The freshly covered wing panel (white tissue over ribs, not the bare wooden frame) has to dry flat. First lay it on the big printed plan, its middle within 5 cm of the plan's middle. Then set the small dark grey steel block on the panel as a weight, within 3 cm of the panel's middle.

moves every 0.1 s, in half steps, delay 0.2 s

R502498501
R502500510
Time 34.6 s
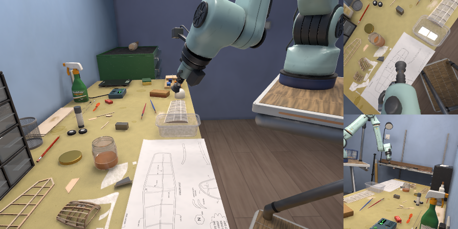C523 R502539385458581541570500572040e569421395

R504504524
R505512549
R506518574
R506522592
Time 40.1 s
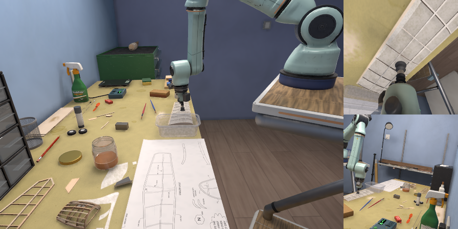C523 R512597488506600499569497572000e534457471

R503472504
R502452510e512466479
R501440512e515458474
R503442508e515460474
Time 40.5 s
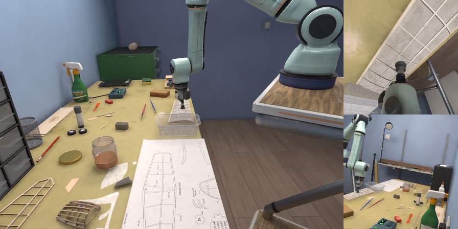C523 R512591489506600499569497572000e536452468

R503454504e511470477
R502474501e505484485
R500492500501500498500e500496496
hold
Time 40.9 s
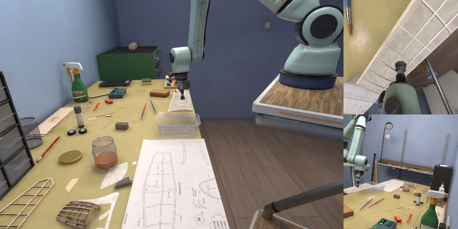C523 R512582490506600499569497572000e539446464

hold
R502484496
R500466491
R499450470
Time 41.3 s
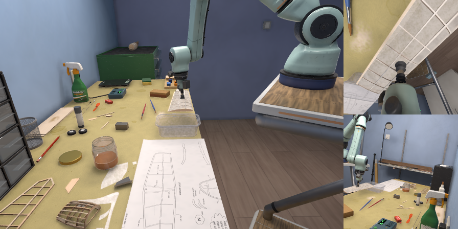C523 R512580490507600499569496572000e539445463

R497442447
R495448424
R493464405
R493478396
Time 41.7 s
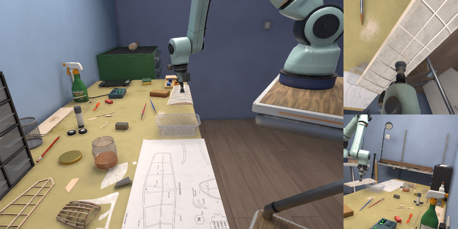C523 R511569479506600499569496572000e542436451

R492486394
R492494394500498500500
R492496394
R492498394
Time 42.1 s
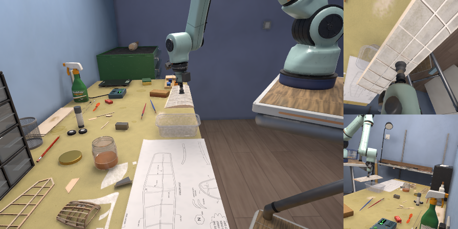C523 R509566456507600499569496572000e544432436

R492498394497498501500
R492500394e506500443
R492498394500498500500e507504436
R492498394
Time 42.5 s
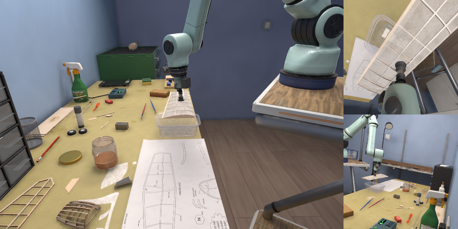C523 R507566433506600498568497573000e545432421

R492498394500498500500
R490498393
R492498394
R491498395499498502500
